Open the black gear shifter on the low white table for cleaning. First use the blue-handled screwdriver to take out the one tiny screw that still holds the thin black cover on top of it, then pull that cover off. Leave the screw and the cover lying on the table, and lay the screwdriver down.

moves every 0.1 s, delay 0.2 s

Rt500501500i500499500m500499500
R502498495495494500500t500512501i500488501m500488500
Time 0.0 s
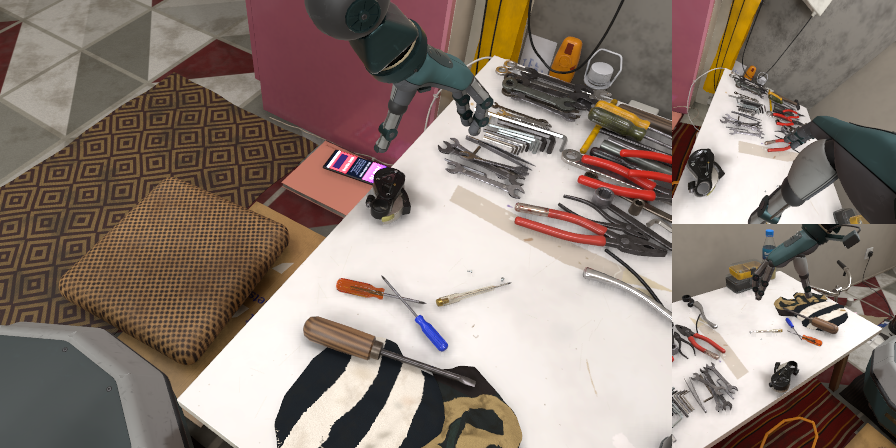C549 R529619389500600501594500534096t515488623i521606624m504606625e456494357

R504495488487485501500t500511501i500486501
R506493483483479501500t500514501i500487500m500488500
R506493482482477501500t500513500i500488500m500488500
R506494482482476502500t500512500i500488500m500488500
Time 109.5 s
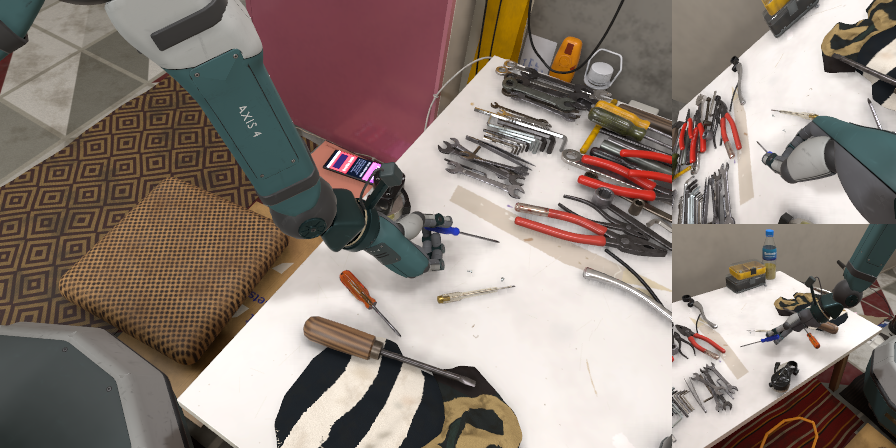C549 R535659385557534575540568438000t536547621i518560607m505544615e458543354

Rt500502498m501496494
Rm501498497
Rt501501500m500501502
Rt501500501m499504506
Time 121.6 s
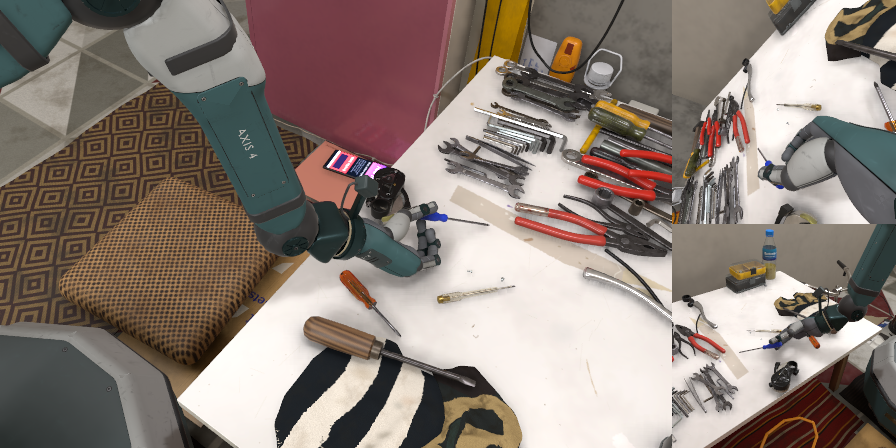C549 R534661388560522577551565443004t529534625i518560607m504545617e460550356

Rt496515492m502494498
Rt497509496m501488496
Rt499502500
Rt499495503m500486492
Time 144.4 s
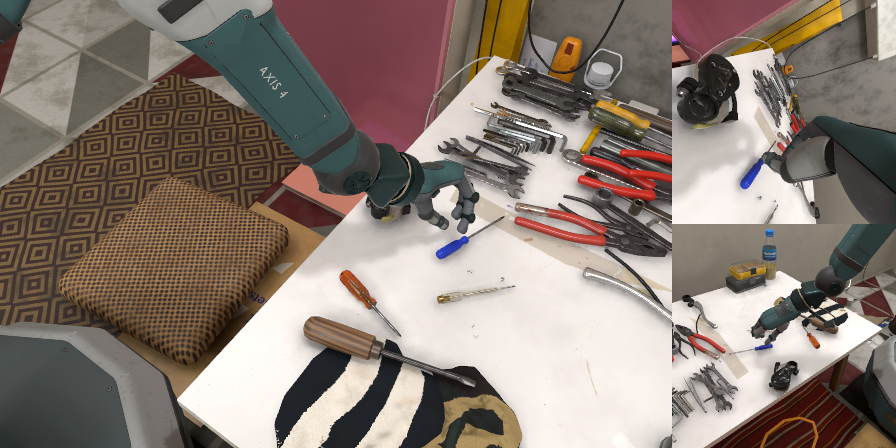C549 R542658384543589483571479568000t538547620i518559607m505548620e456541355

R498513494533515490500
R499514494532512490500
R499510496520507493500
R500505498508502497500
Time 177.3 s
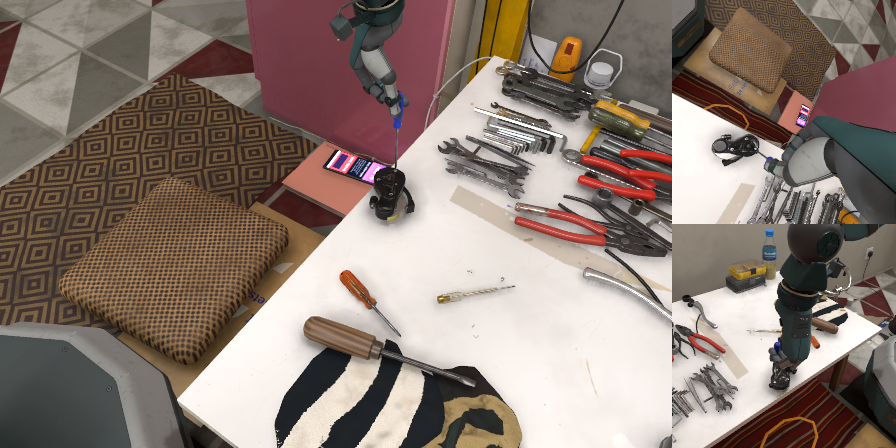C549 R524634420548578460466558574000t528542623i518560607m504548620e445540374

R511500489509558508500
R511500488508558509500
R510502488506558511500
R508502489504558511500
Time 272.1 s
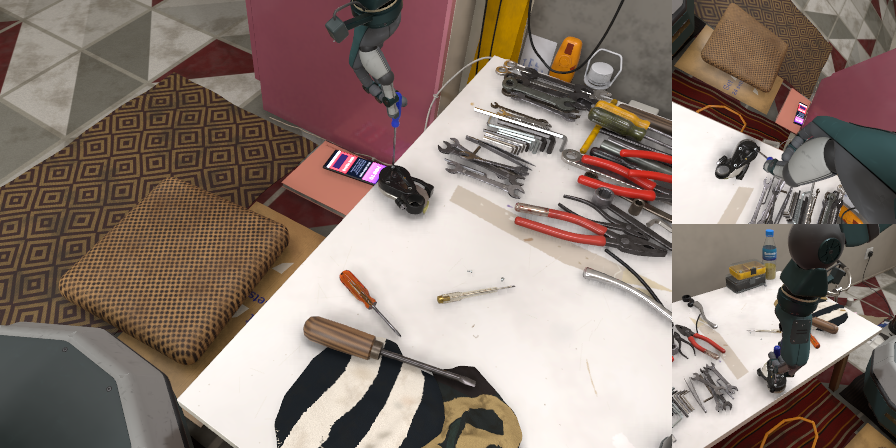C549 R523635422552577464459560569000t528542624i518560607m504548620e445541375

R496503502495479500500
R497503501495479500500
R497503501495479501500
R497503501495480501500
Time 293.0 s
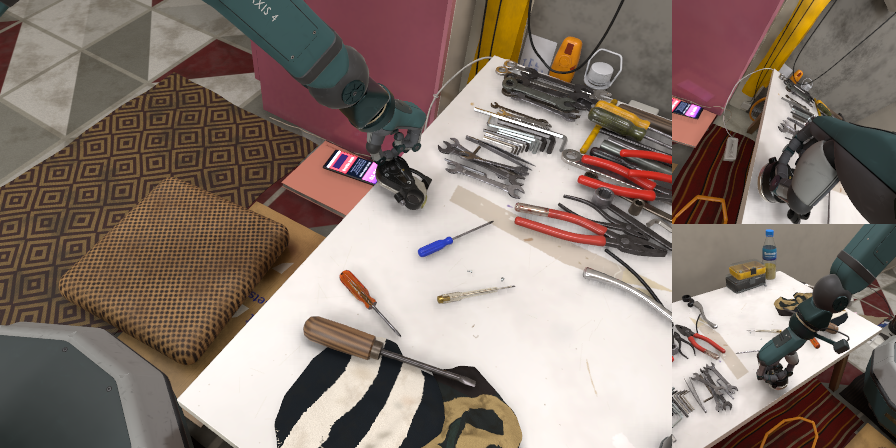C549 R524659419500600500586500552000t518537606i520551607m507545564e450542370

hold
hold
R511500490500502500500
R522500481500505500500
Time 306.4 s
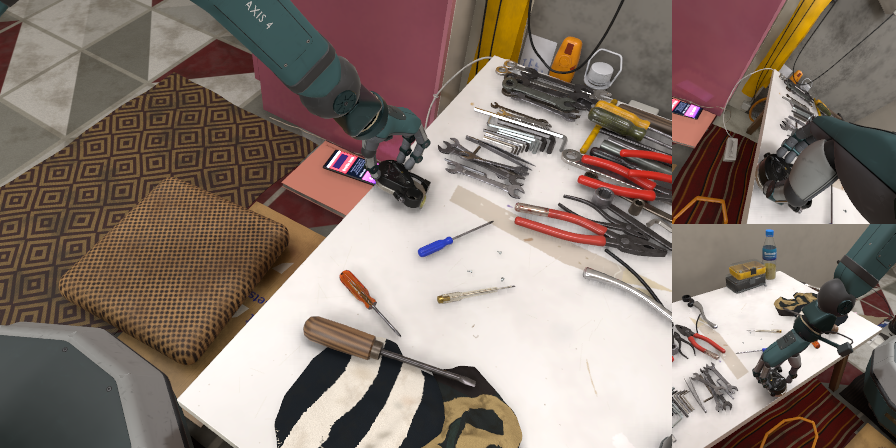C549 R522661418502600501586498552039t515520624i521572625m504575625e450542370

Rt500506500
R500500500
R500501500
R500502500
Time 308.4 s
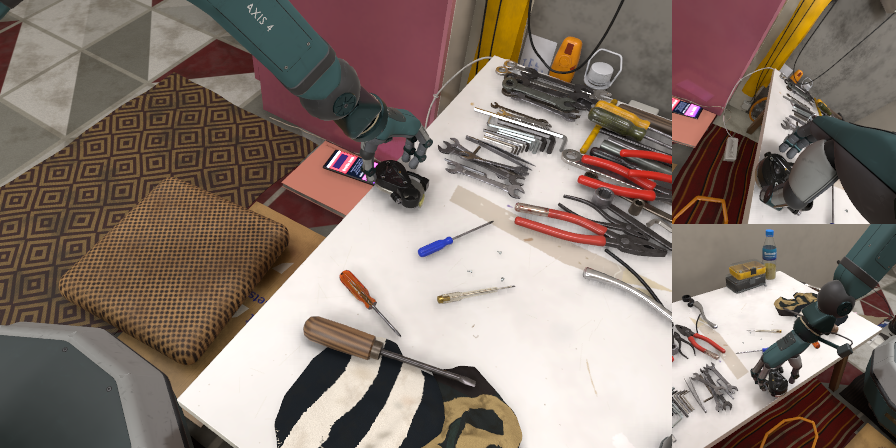C549 R522662418502600501586498552056t515513624i521583625m504584625e450543370

hold
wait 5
R499501500
hold
R499501501499499501500
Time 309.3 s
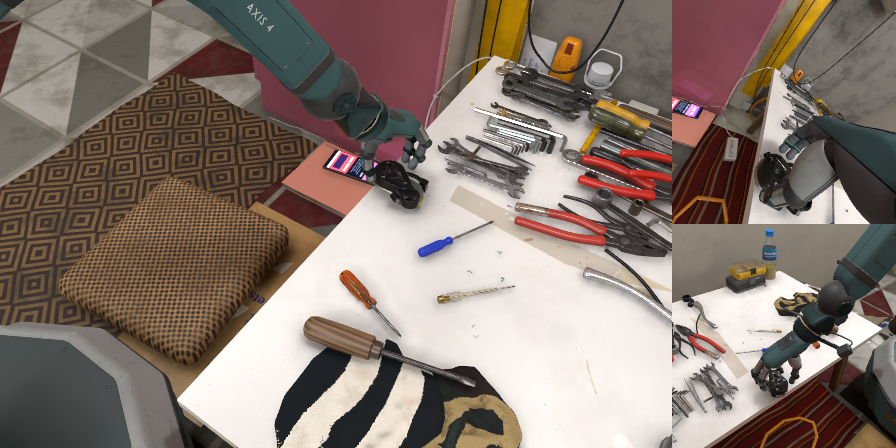C549 R522662418502600501586498552054t515512625i521581625m504581625e450543370

hold
R500500500500500500500
hold
hold
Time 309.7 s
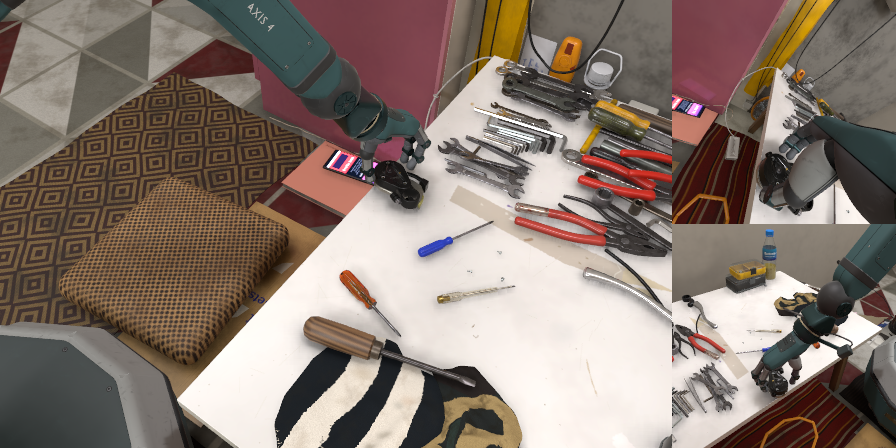C549 R522663418501600500585499552054t515512625i521581625m504581625e450543370

hold
Rt500504499i500495500m500495500
hold
Rt500504500i500495500m500495500
Rt500504500i500495500m500495500
Ri500495500m500495500
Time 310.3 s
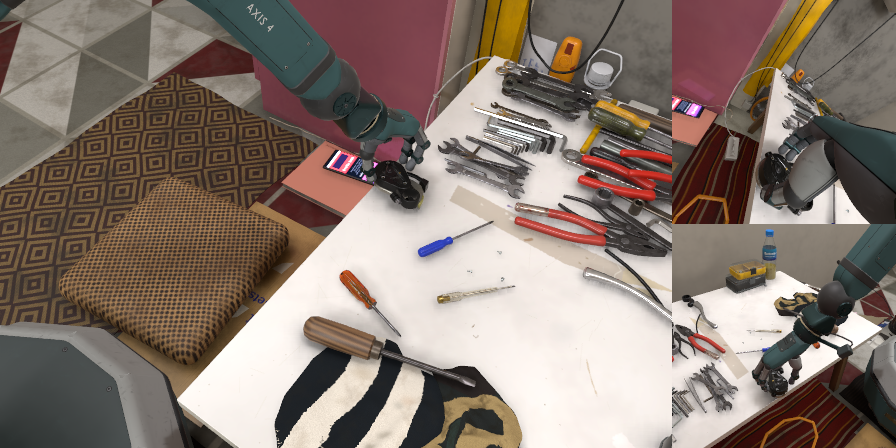C549 R522663418501600501585498552047t516515624i521578625m504578625e450543370

Rt500501500i500499500m501500500
Ri500501500
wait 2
Rt500503500i500498500m500499500
R500498500
R500497500
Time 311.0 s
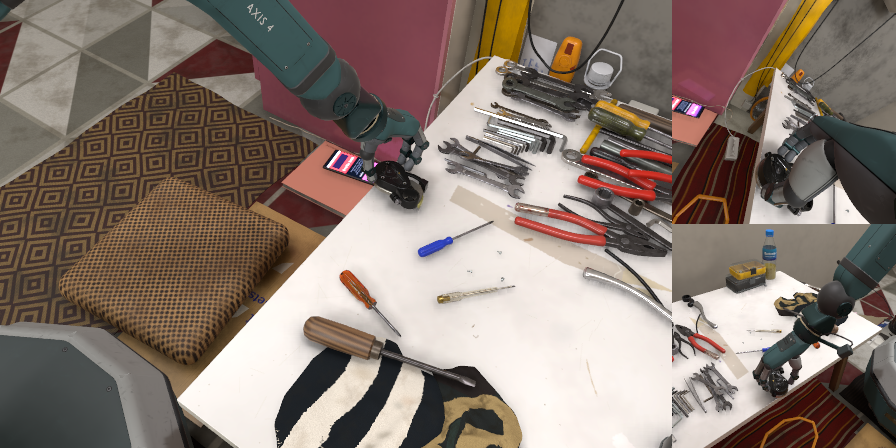C549 R522662418501600501585498552046t516516625i521576625m505576626e450543370

R500497500i500499500
R500498500i500498500m499498500
Rt500503500
Rm500498500
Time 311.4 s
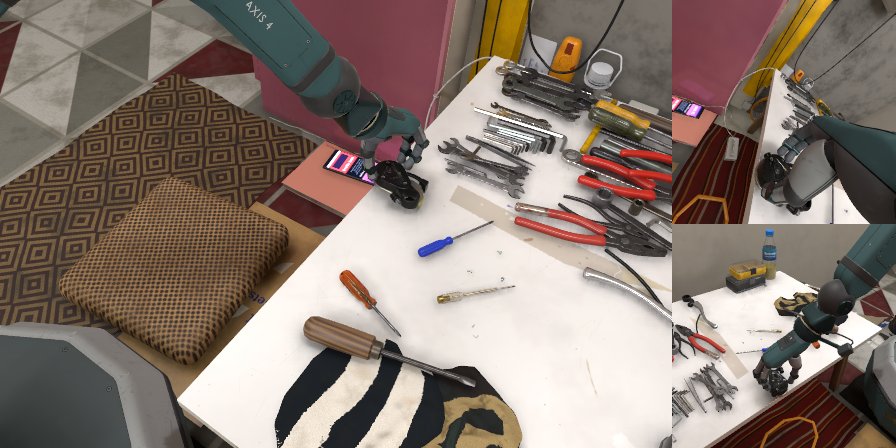C549 R522662418501600501585498552044t516517625i521575626m504576626e450542370

Ri500498500
Rt500502499m500498499
Rt500503499
hold
Ri500498499m500499500
Rt501497500i500502500m500501500
Rm500502500
hold
Rt500497500i500502500m500502500
Ri500502500m500502500
Rt499497500i500502500
Ri500502500m501502500
Rt499498500m501502500
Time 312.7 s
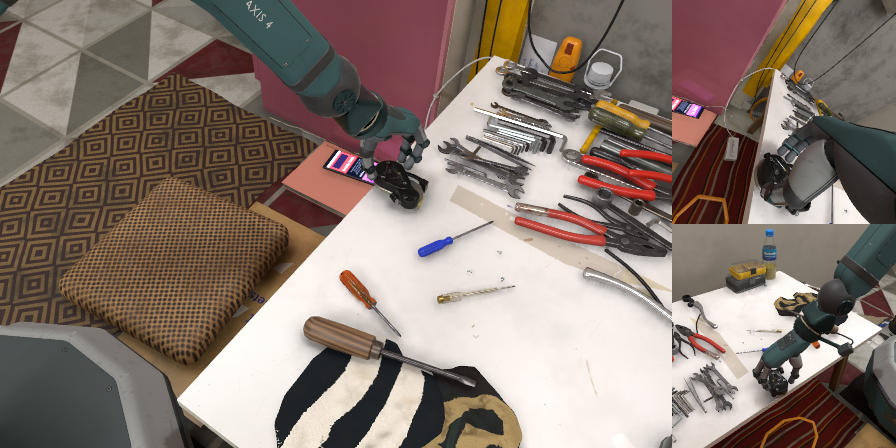C549 R522661418501600501585498552046t516515624i521576626m504576625e450542370

Rt500498500
Ri500501500m500502500
Ri500501500m500502500
Rt500499500i500501500
Ri500501500m500502500
Rt499497501i500503500m500505501
R501501498m500505501
R502502497500501500500t500498500m500505501
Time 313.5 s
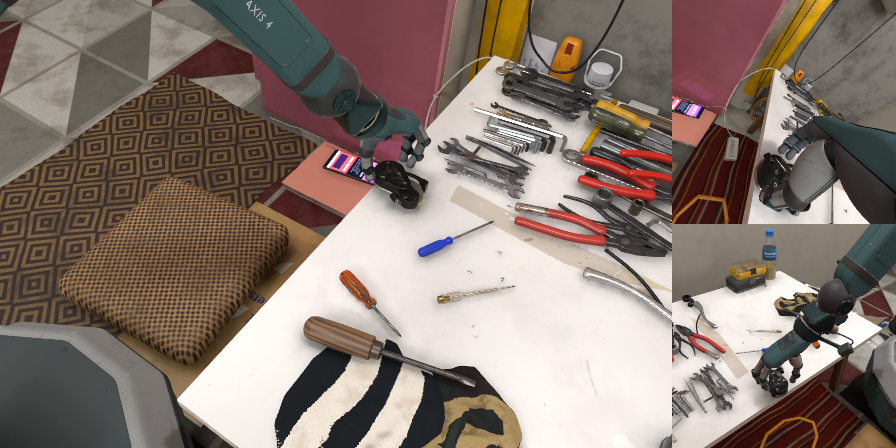C549 R522661418501600501585498552053t516512624i521579626m505581625e450542370

R502503497m500506501
Rm500506501
R500501500m500506500
Rm500506500
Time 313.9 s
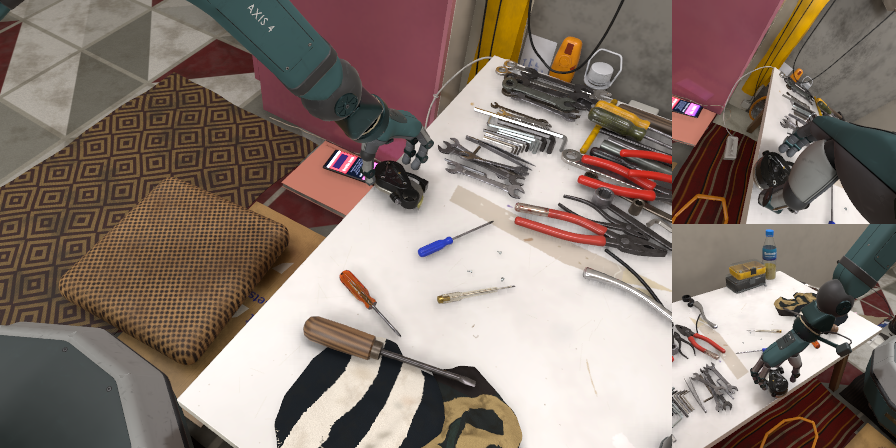C549 R523662417501600501586498551060t515509624i521581626m504588627e450543369

Rm500506500
Rm500506500
Rm500506500
Rm500506500
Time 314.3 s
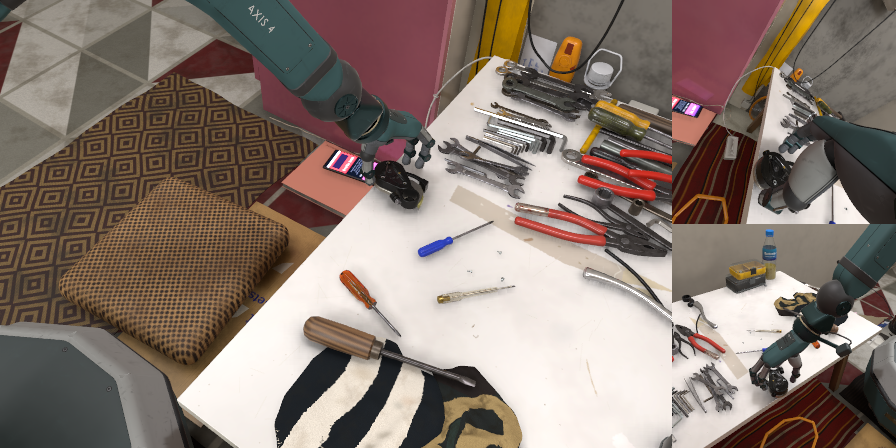C549 R523662417501600501586498551064t515509624i521581626m504595627e450543370

Rt500508500i500495500m500505499
Rt498509500i501497501m500504499
Rt498509500i501497501m500504499
Rt499508500i500497500
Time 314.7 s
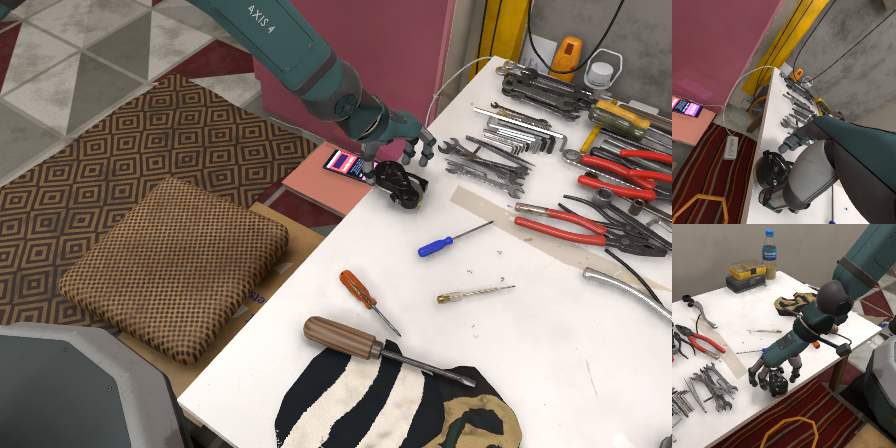C549 R523662417501600501586498551063t515513624i521579626m504602626e450543370

Rt500508500i500495500
Rt500508499
Rt500508499i500494499
Rt500508499
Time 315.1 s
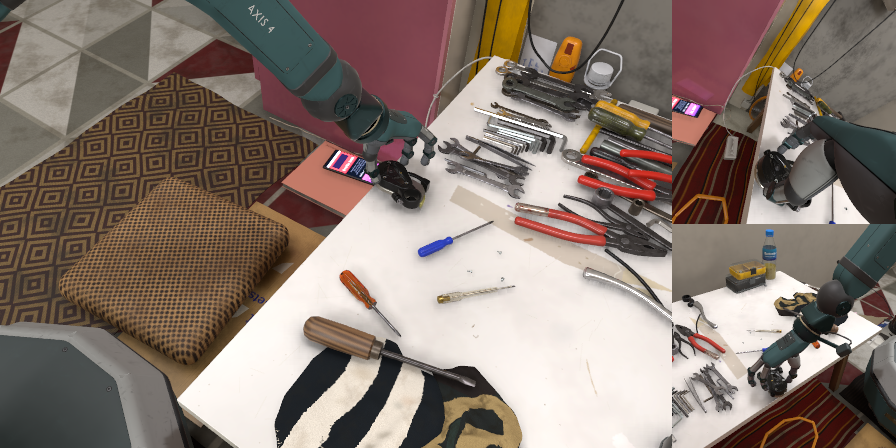C549 R523662417501600501586498551058t514519625i522578627m504605626e450543370

Ri499494499
hold
Rt501508500
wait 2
R500499500
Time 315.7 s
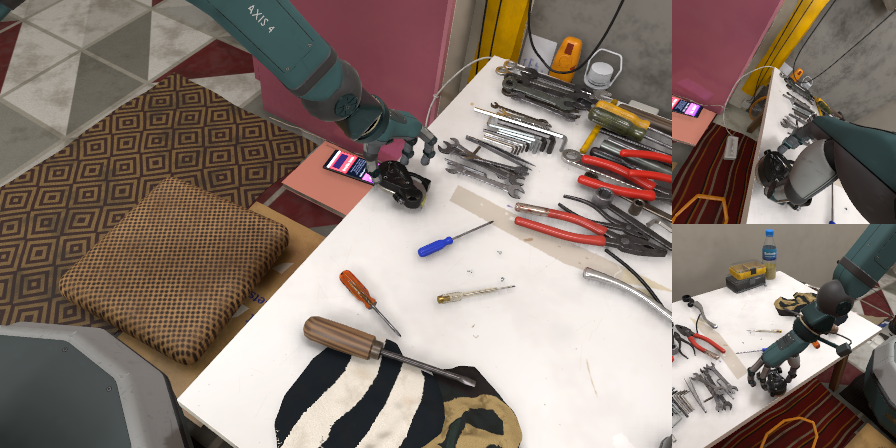C549 R523662417501600501586498551057t513520625i522578626m504606626e450543370

R500498500
R500498500
R500497500
R500496500
R500497500t502506499
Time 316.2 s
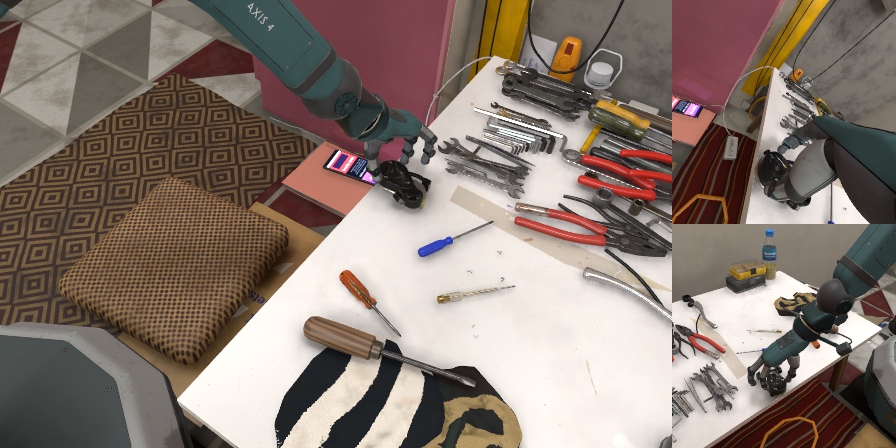C549 R523662417501600501586498551056t513521625i522578626m504606626e450542369

R500498500
hold
Rt501503500m500501500
hold
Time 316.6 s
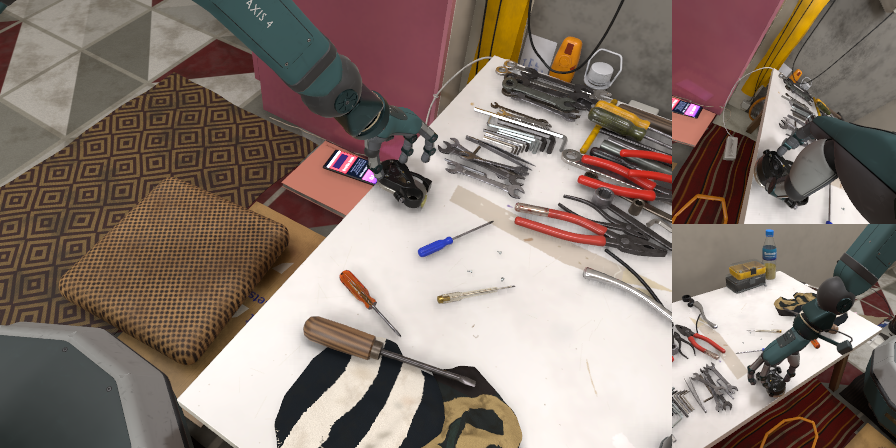C549 R523661417501600501586498551049t515526625i521574626m504606626e450542369

Rt500501500
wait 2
R501498500
R501496500
R501495500
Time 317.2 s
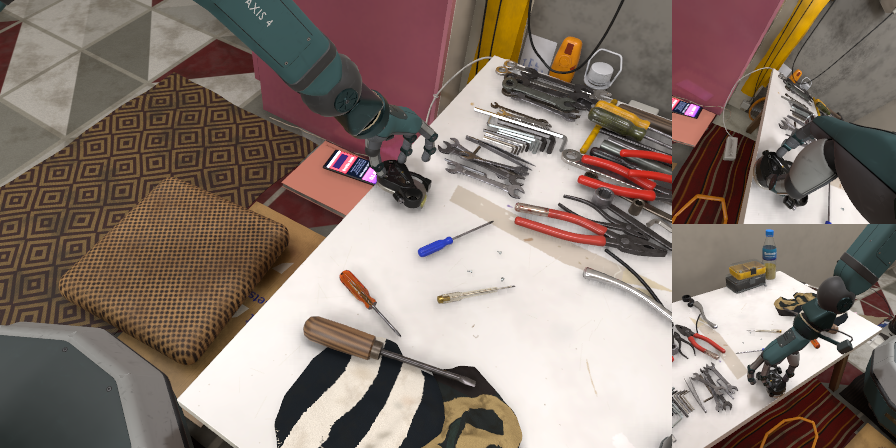C549 R523660417501600501586498551046t515529624i521572626m504606626e450541369

R500496500
R500497500
hold
hold
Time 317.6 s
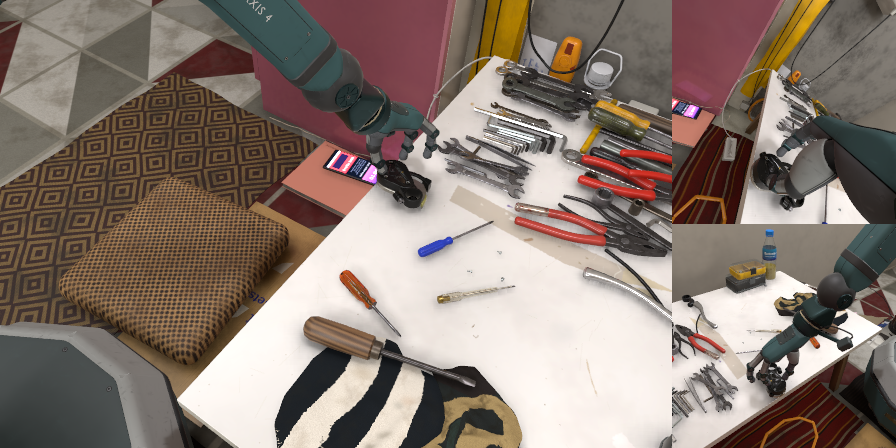C549 R523659417501600501586498551046t515529624i521572626m504606626e449540369

hold
Rt500499500i500501500m500499500
Rt500490502i499510502m500483499
Rt500479502i497518501m500454486
Rt500467500i495527499m501443461
Rt501472498i495523497m502459453
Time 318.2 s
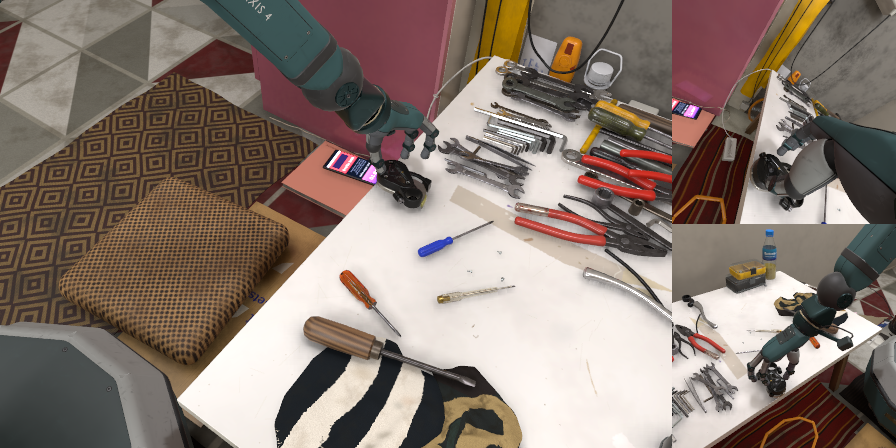C549 R523658417501600501586498551048t515524626i521579627m504595625e449540369

Rt500479496m502483465
hold
Rm500499495
Ri500501500
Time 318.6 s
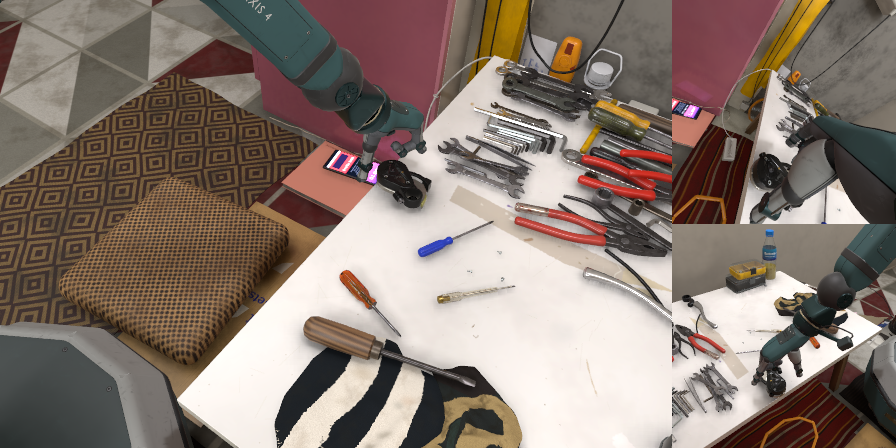C549 R523658417501600501586498551068t515491624i516604624m506544577e449540369

Rt500514501i500485501
Rt500517499i499483499
Rt500515496i500487498
Rt500511490i500489486
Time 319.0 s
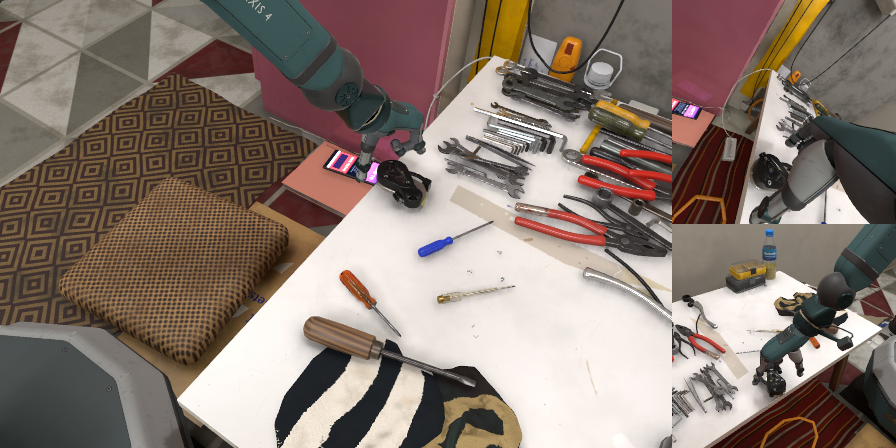C549 R523658417501600501586498551059t515496624i515596626m506543575e449540369

Rt501511487i501491488
Rt501509498i500495498m500500499
Rt500500498i500500496m500500499
Rt499500497i500500499
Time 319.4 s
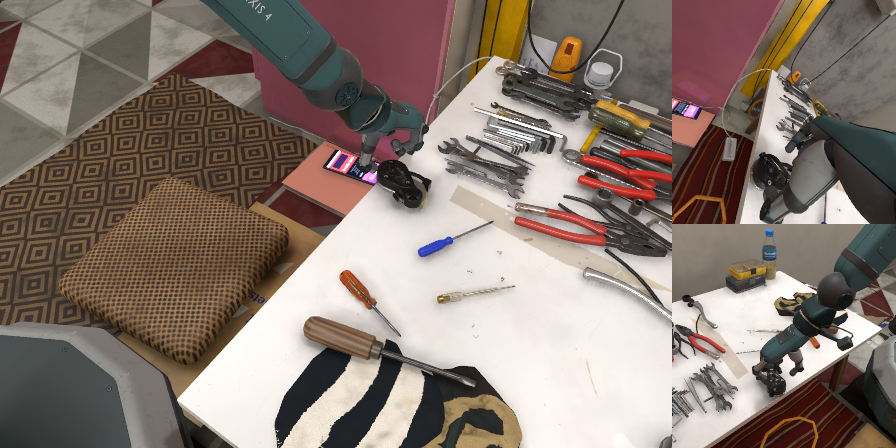C549 R523658417501600501586498551036t516511615i516580614m506543575e449540369

Rt500507493i501493496m500500498
Rt500500496i500499496m500500501
Rt500501501i500498499m500500501
Rt500505500i501494497m500500498
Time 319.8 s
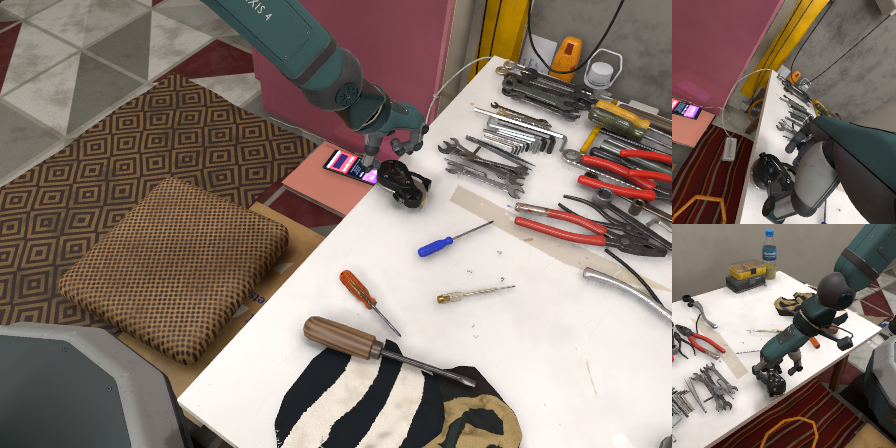C549 R523658417501600501586498551028t516518610i516577612m506543573e449540369

Rt500499501i500500499m500501500
Rt500503499i500497498m500500498
Rt500496497i499506499m500500502
hold
hold
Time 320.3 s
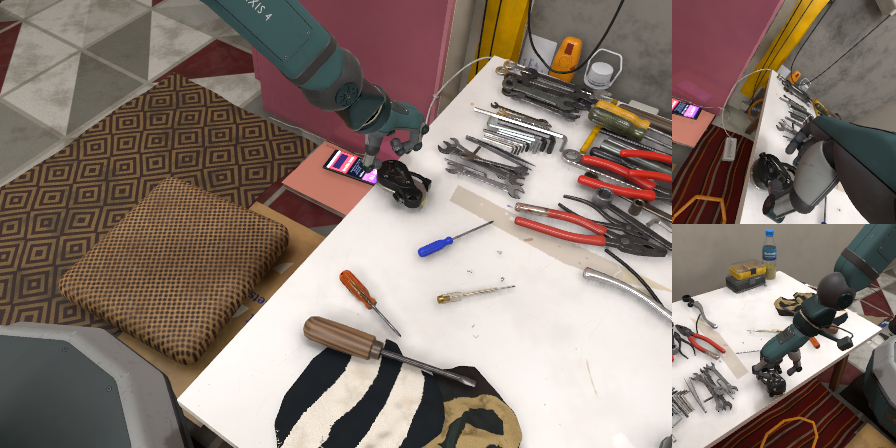C549 R523658417501600501586498551026t515518610i516574608m506544573e449540369

Ri500501500
hold
R500503500
R501510501500500501500
R501515502499500501500
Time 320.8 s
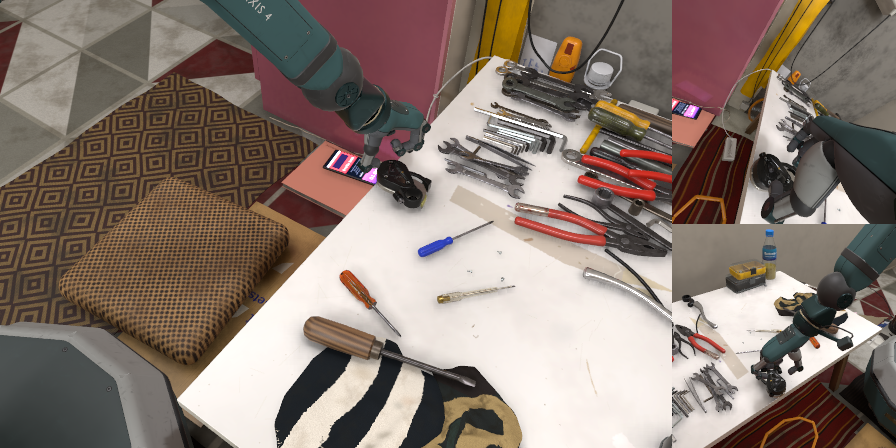C549 R523658417501600501586498551031t516516607i516579608m506544574e449540369

R501513502
R501509501
R501507500500500500500
R501506500
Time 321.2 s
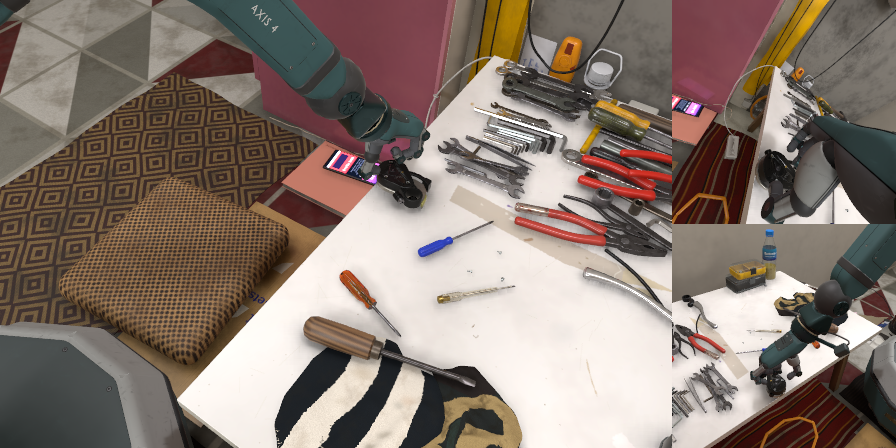C549 R523663418500600500586500551031t516516607i516579608m506544574e451544370

R500503500
hold
hold
hold
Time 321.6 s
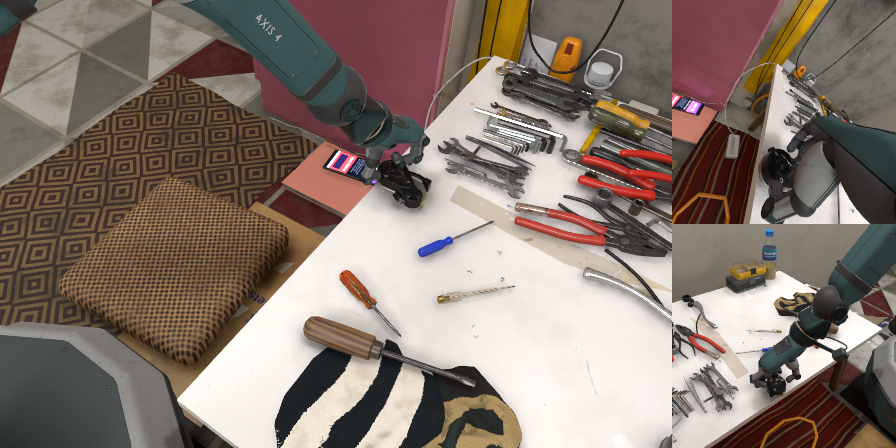C549 R524666418500600500586500551031t516516607i516579608m506544574e452546370

hold
hold
Rt501504499i501495500
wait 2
Rt500502500i500499500
Rt500503499i500497498m500500499
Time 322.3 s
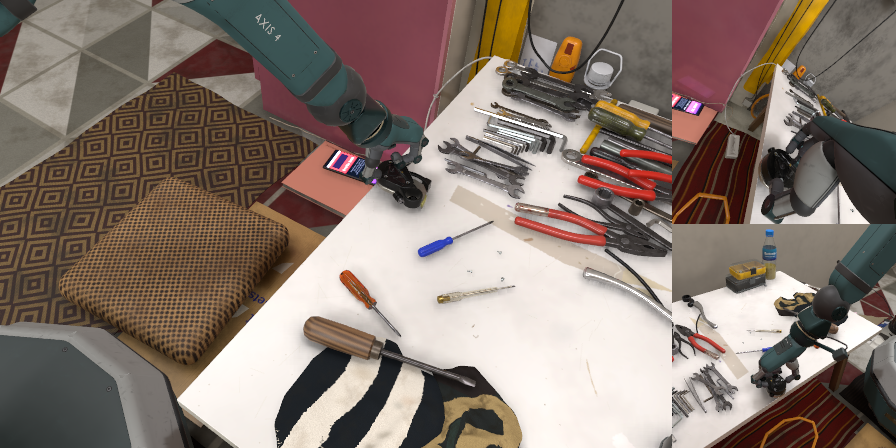C549 R523665418500600500586500551027t516518607i517575608m506544574e451546370

Rt500505499i500494498m500500497
Rt500507498i501492497
Rm500500497
Rm500500497
Rm500500497
Rm500500497
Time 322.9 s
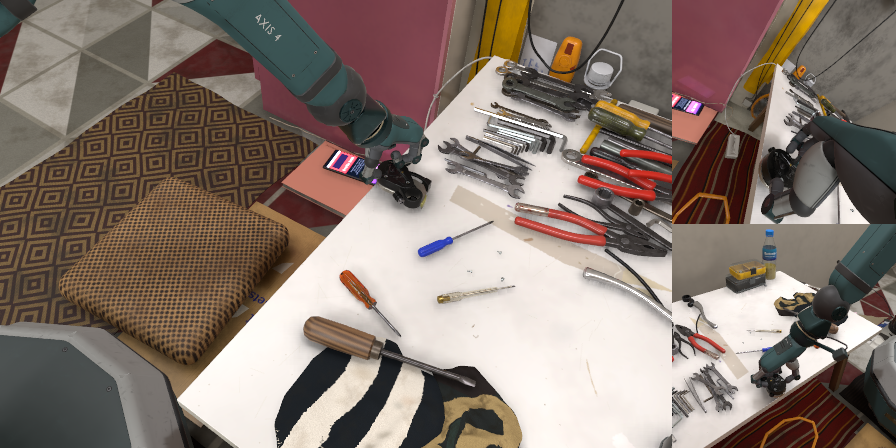C549 R523665418500600500586500551026t516518607i516576608m506544571e451546370

hold
Rm500500497
hold
R500498500m500500497
hold
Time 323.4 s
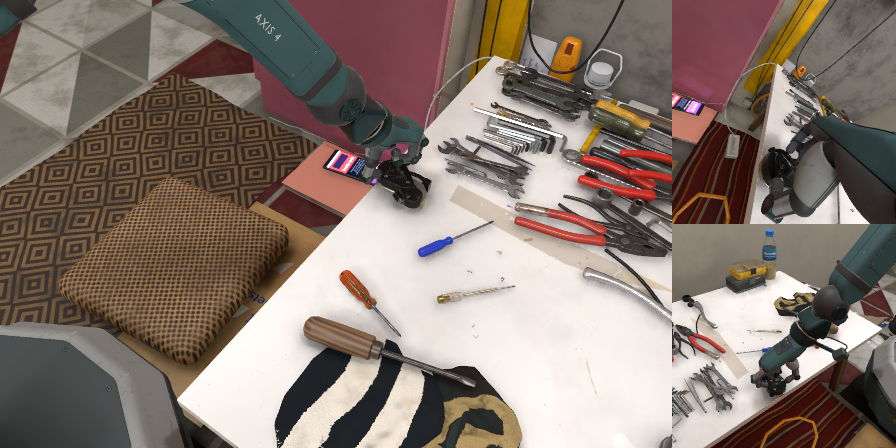C549 R523665418500600500586500551026t517518607i516576608m506544567e451546370

R500497500i501492498m500501498
R500497500
R500497500
R500498500
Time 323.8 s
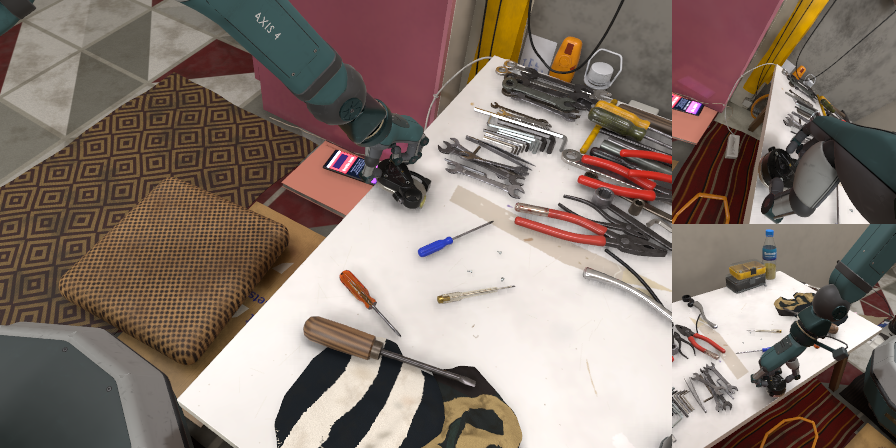C549 R523665418500600500586500551027t517518607i516576608m506544564e451545370

hold
hold
hold
hold
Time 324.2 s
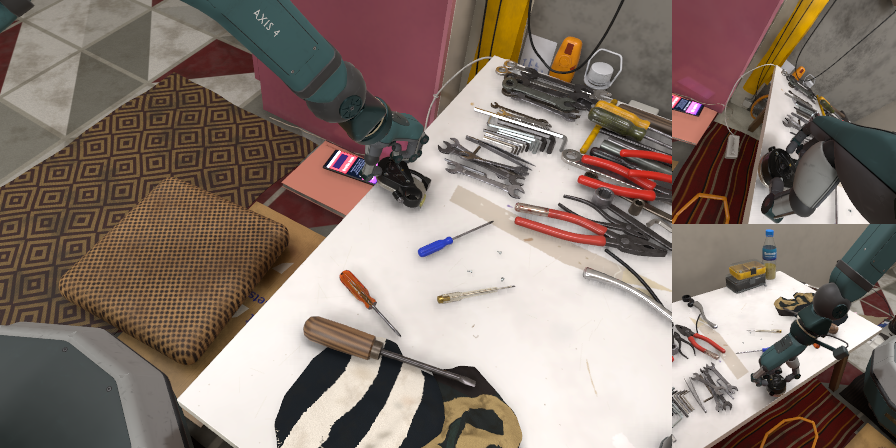C549 R523664418500600500586500551027t517519607i516576608m506545563e451545370

hold
R500501500
R500502500
R500503500
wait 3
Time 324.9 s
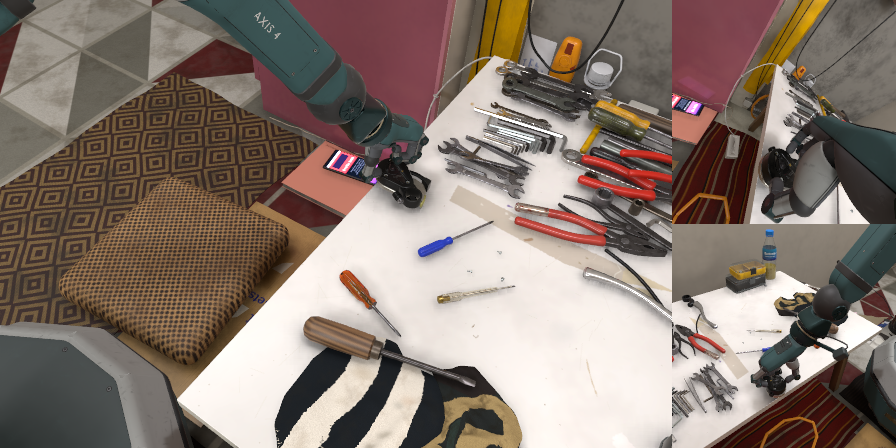C549 R523665418500600500586500551027t517519607i516576608m506545563e451546370

R500501499t500503499i501496499
Rt501500500i500499500
R500500500t499498501i500502500
hold
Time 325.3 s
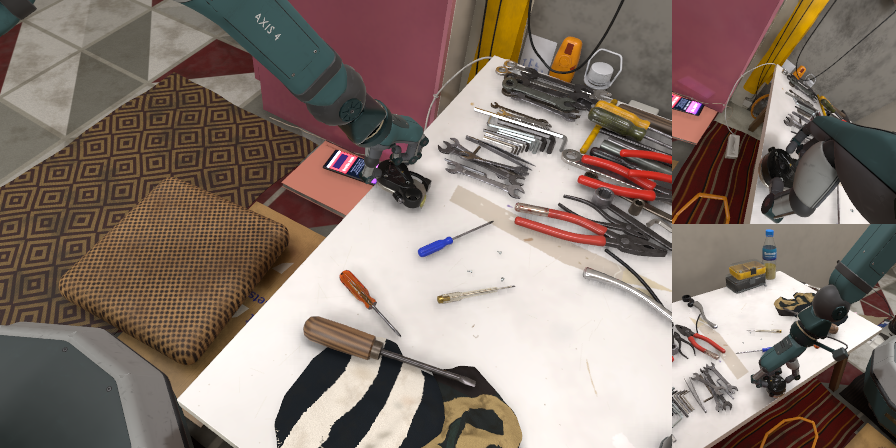C549 R523665418500600500586500551027t517519607i516576608m506545563e451546370

Rt500498500m500500501
Rt500499500m500499505
Rm500500506
Rm500500506
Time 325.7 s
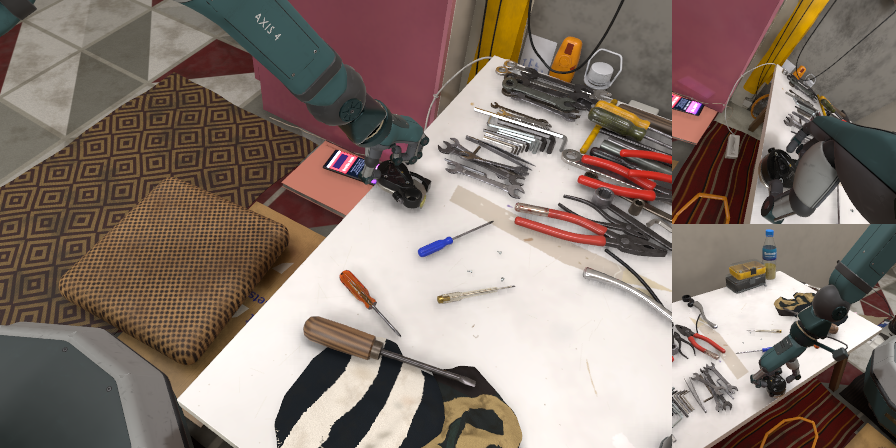C549 R523665418500600500586500551030t516516607i516578608m506545564e451546370

Rt500500499i500500499m500500506
hold
hold
Rm500500501
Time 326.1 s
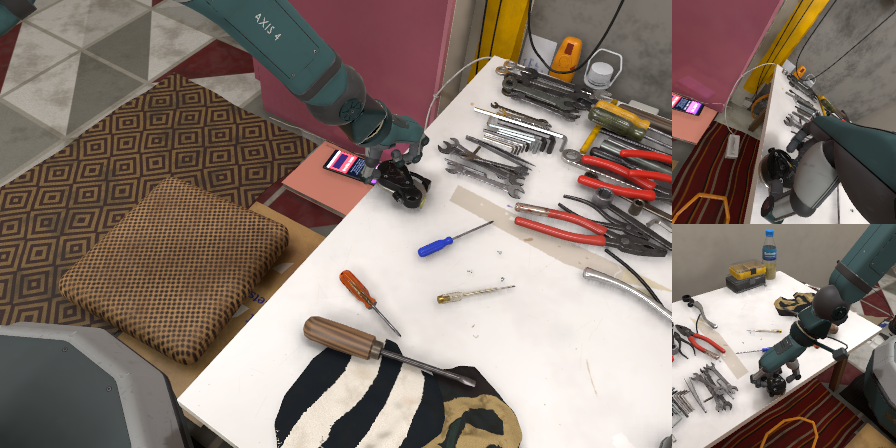C549 R523665418500600500586500551030t516516607i516578608m506544572e451546370

Rm500500501
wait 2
Rt500505500i500495501
hold
Ri500495500
Rt500501499i500498499
Rt500503499i501496498m500500498
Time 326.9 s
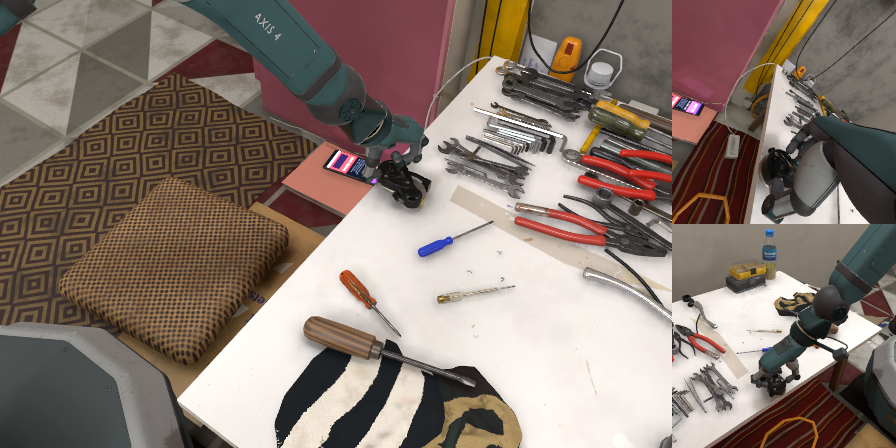C549 R523665418500600500586500551027t516518607i516576608m506544574e451546370

Rt500506498i501493497m500500497
Rt500507498m500500497
Rm500500497
Rt500507498m500500497
Rm500500497
Rm500500497
